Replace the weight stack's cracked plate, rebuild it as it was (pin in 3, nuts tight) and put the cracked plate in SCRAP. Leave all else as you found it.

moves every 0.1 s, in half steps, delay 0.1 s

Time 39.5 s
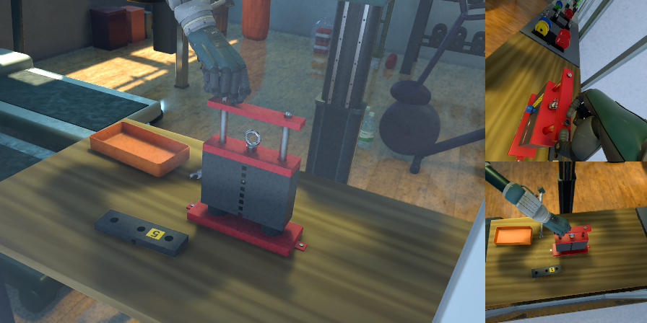C529 R496582446499600500573501432011t518528606i518566608m506543574r490540566l478539560e447500529

R502500503500500500500
R504498502t500502500i500498500
R504498502500498500500t499505500i500495500
R503498501500496500500
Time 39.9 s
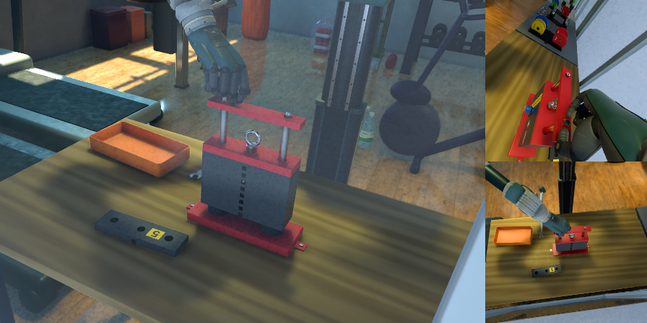C529 R496582447499600500572501431011t518529606i518566608m506543574r490540566l478539560e447499530

R503500501500494500500t500503500i501495500
R503500501500492500500i500495500
R504498502500490500500t500501500i500495500
R504498502498490501500t500502500i500500499
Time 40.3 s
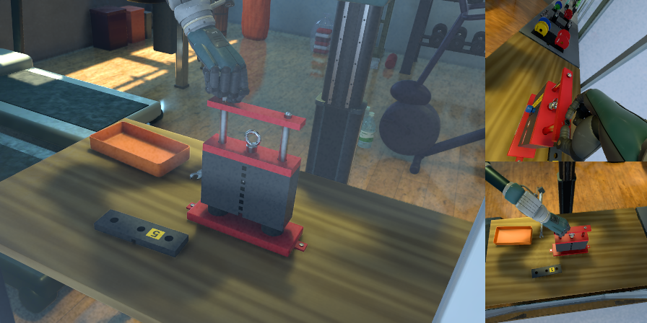C529 R496582447499600500575501434003t518533606i518560608m506543574r490540566l478539560e447500529

R504500502498488501500t500503500i500501499
R504500502500486500500t500500499i500497498
R503498501500480500500t500502498i501493498m500500498r500500498l501500498
R503498501500470500500t501505497i502490496m500500497r500500497
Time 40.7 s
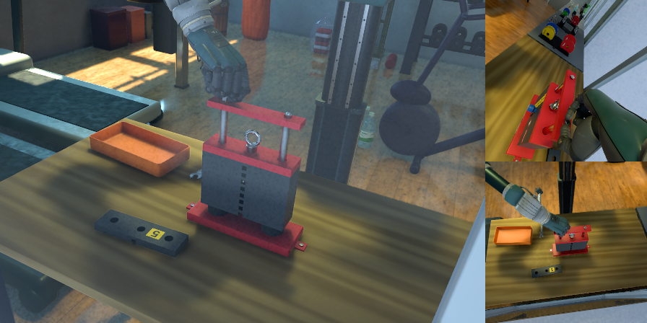C529 R496582447499600500581501441002t517535606i518560608m506543574r490540566l478539560e447502529

R503500501501450502500t501506497m500500497r500500497l501500497
R502500503501430502500i502491496m500500497r500500497l501500497
R502500503500410500500t501506497m500500497r500500497
R502500503500394500500m500500497r500500497l500500498
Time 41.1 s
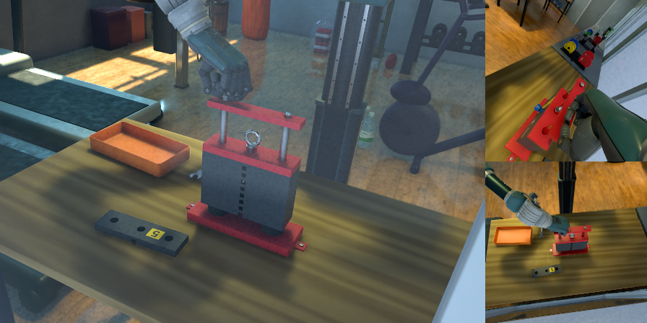C529 R497582446498600500596501473001t518535606i519559608m506543571r490540563l479539557e449505523

R502500503500386500500m500500497r500500497l500500498e539506407
R502500503501386502500
R502500503501386502500m500500497r500501497l500501498
R502500503501386502500
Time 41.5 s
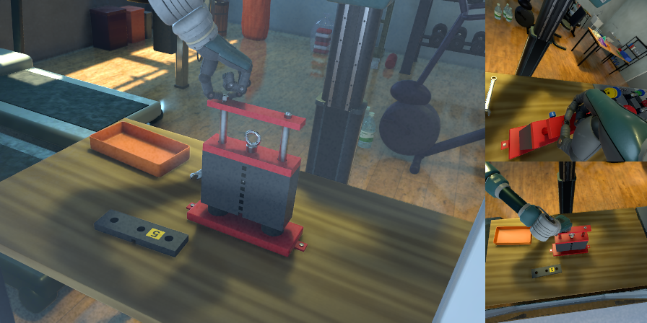C529 R497582447500600499587501550001t517535606i519558609m506543567r490540559l479539554e456507505

R502500503501386502500
R500502504501386502500m500501498r499501499l500501499
R500502504501386502500e536482459
R500502504500388500500
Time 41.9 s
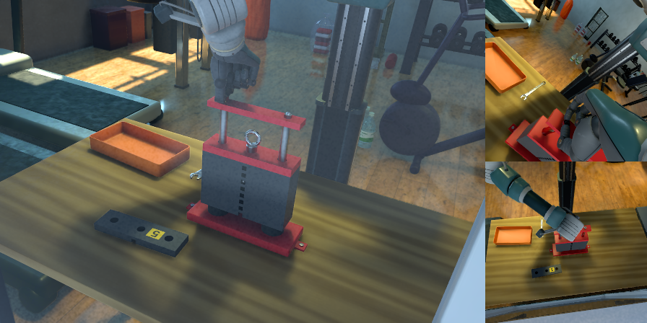C529 R497582447500600500520500598001t517534606i519558609m506544564r490541557l479540552e466507491

R500502504500388500500m500501499r500502499l500501499
R500502504500386500500e511470491
R500502504501386502500
R500502504501388502500
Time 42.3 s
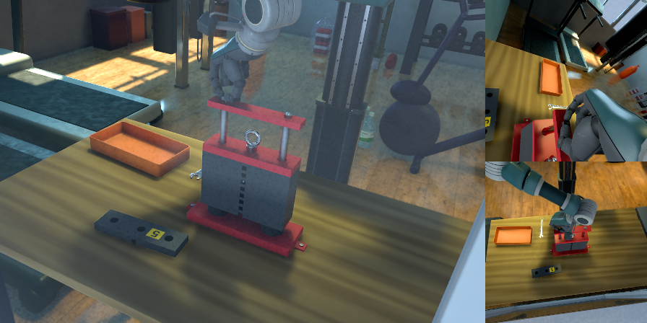C529 R497582447500600500441500581002t517534606i519558608m506545563r490543556l478542551e470501487

R500502504500388500500
R502502503500386500500
R501502502500386500500e470464542
R502502503502386499500
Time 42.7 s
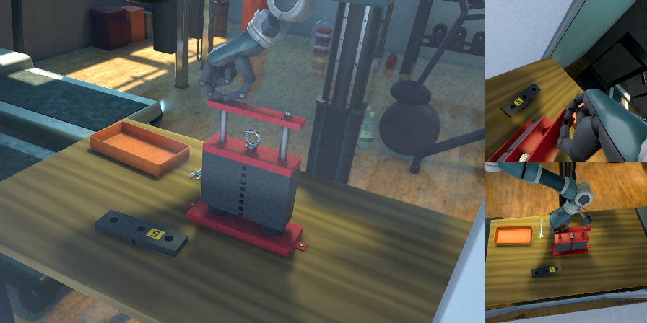C529 R497582447499600500400499500002t518534606i519558608m506545563r490543556l478542551e465492493

R502502503502386499500e444492580
R504502502501386497500e431520605
R505502504501386497500e430536622
R505502504499386498500
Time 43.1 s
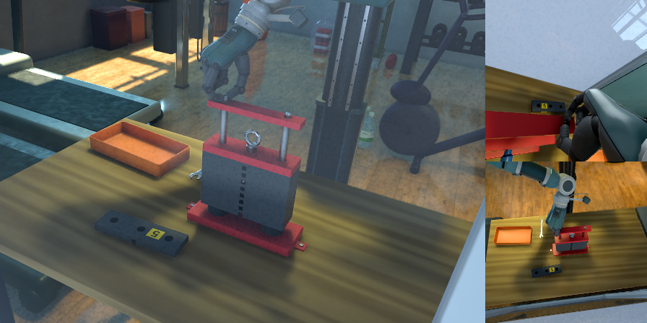C529 R496581447499600501426500433002t518534606i519558608m506545563r490543556l478542551e457492506

R507502503499386498500t501507498i501492496
R507502503499390498500
R507500503498428497500
R505500504498472497500
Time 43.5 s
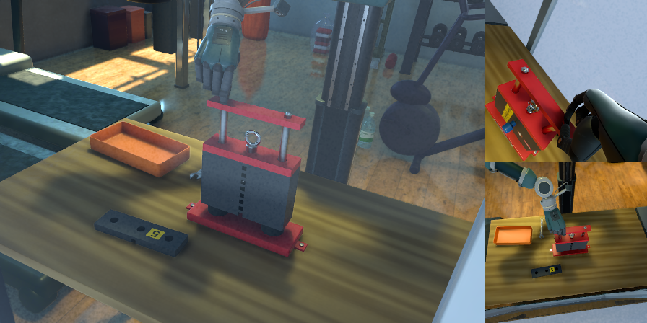C529 R496582447497600501499501400001t518535605i520558608m506545563r490543556l478542551e449492525

R505500504
hold
Rt501505498i500493497
Rt501502499i500497499
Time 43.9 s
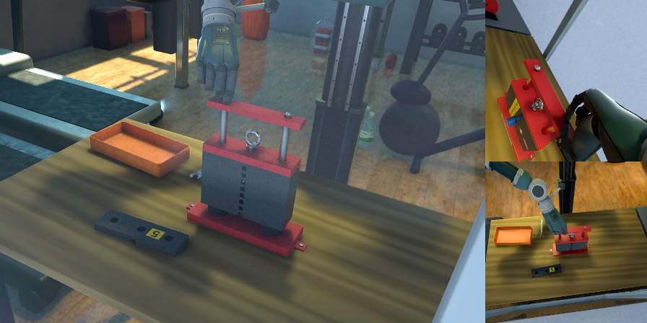C529 R496582447497600500512501401001t518535606i520558608m506545563r490543556l478542551e449490527

Rt500499500i501500500
Ri501501500
Rt500498501i500501500
Rt500497501i500502499
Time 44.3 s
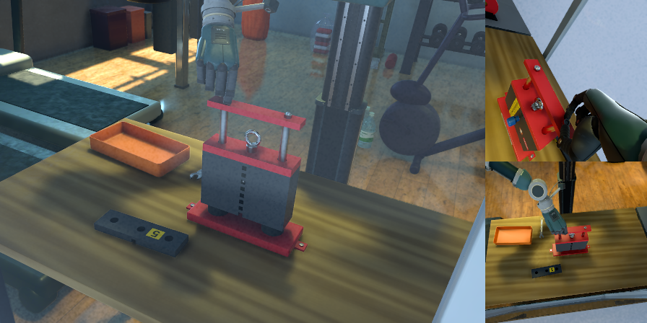C529 R496582447498600500512500401003t518534606i520559609m506545563r490543556l478542551e449490527

Rt500496501i500503499
Rt500498499i500503499
hold
Ri499501500m500499504r500500503l501498502
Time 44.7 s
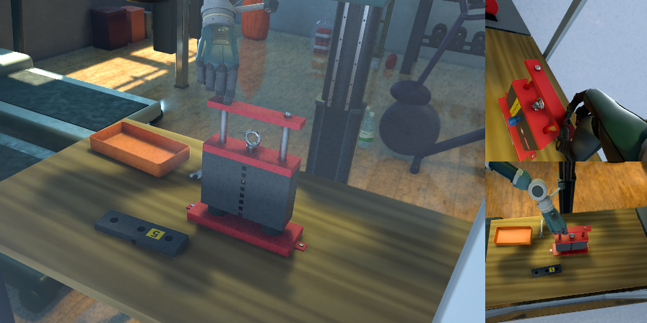C529 R496582447499600500511500401009t518531606i520563608m506545563r490543556l478542551e449490527

Rt500500501m500498507r500499504l501498503
R504500500500496500500i499500500m500498507r500497505l501498506
R504500500500492500500i499500500m500500506r500498505
R502498499500490500500m500500505r500500504l500499503e497502507
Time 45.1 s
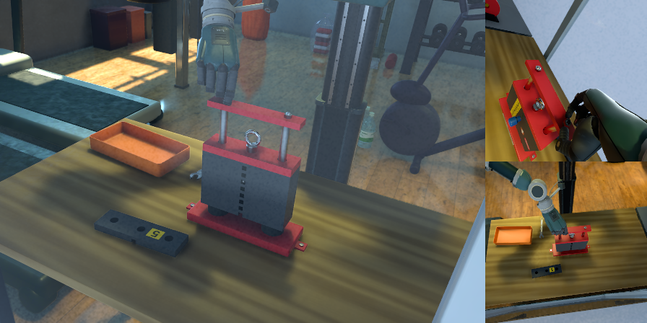C529 R496582447499600500513500401008t518531607i519564608m506543570r490541561l479539556e449490527

R502498499500490500500r500501503l500500502e495506510
R503500501500492500500r500500502l500500502
R503500501r500500502
Rr500499501
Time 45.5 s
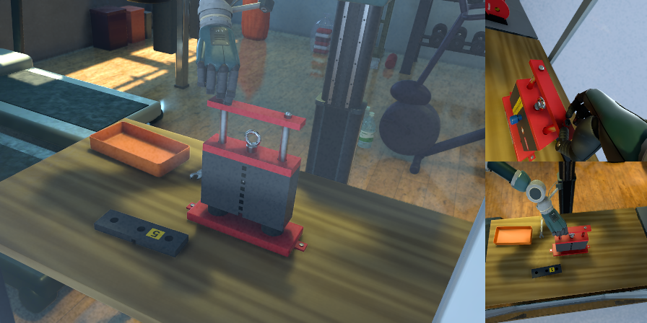C529 R496582447499600500519501402008t518531607i518564608m506543574r490541565l478539559e449491528

Rr500499501
Rt500502500i500498500
Rt499505500i500495500
Ri500495500
Rt500503500i501495500
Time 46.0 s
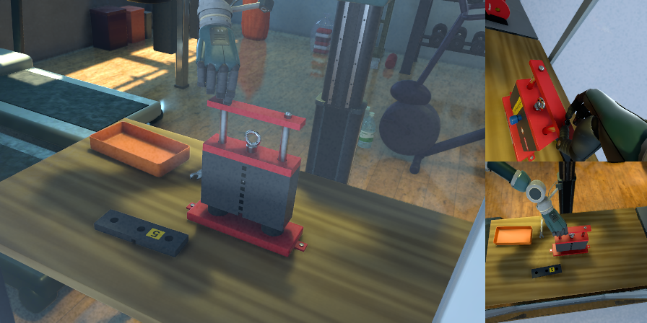C529 R496582447499600500519501402003t517534607i518561608m506543574r490540566l478539559e449491528

Rt500498499i500499499
Rt501500498i501497498m500500499r500501499
Rt501503497i501495497m500500497r500500497l501500497
Rt501505497
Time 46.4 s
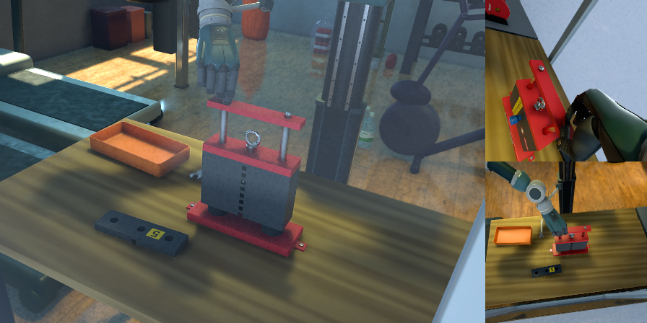C529 R496582447499600500519501402003t518533606i519559608m506543573r490540565l478539559e449491528

R504498502t500505498i500494498m500500497r500500497
R504494502t500505499m500500497r500500497l501501498
R504488502i501494498m500500497r500500497l501501498e498502508
R504484502t501506498i501494497m500500497r500500497l500500498e495504515
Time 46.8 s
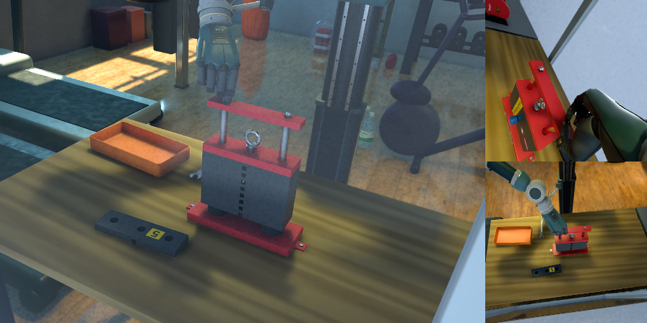C529 R496581447499600500519501402001t518534606i518558608m506543569r490540561l479540555e449490528

R504484502m500500497r500500497l500500498e497504511
Re499502506
Rm500500497r500501498l500501498
hold
